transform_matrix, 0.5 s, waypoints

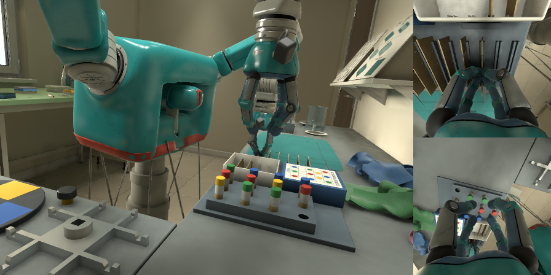R 415 -248 186, 0 0 -100, -92 39 0, 31, tips 0 -22 123, 22 0 123, 0 22 123, -22 0 123. L 335 104 48, 0 2 -100, -61 -79 -1, 3, tips 0 8 123, 9 0 123, 0 -8 124, -8 0 123. Base. Camera 508 -655 250, -42 88 -22, 89 44 8
right matrix: -0.394 -0.919 0.001 0.415 -0.919 0.394 0.002 -0.248 -0.002 0.000 -1.000 0.186; gripper: 0.031; thumb: 0.000 -0.022 0.123; index: 0.022 0.000 0.123; middle: 0.000 0.022 0.123; ring: -0.022 0.000 0.123
left matrix: 0.792 -0.610 0.000 0.335 -0.610 -0.792 0.017 0.104 -0.010 -0.014 -1.000 0.048; gripper: 0.003; thumb: 0.000 0.008 0.123; index: 0.009 0.000 0.123; middle: 0.000 -0.008 0.124; ring: -0.008 0.000 0.123
base: 0.000 0.000 0.000

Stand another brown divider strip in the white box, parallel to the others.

left matrix: 0.802 -0.597 0.000 0.337 -0.597 -0.802 0.017 0.091 -0.010 -0.014 -1.000 0.104; gripper: 0.000; thumb: 0.000 -0.006 0.115; index: -0.012 0.000 0.111; middle: 0.000 0.010 0.111; ring: 0.012 0.000 0.110
